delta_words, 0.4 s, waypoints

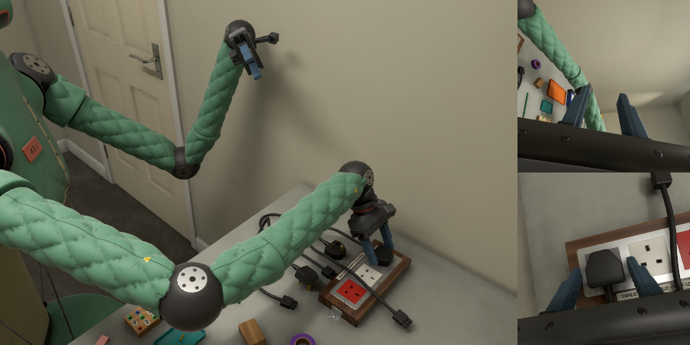R 304 802 762, 36 87 -35, -70 1 -71, 65. L -18 408 1016, 19 5 -98, -40 -91 -13, 40. Camera 1656, -1 58 81, 100 1 0

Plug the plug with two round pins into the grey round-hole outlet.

R up 5 tipaway 0 open 1 L right 0 tipaway 0
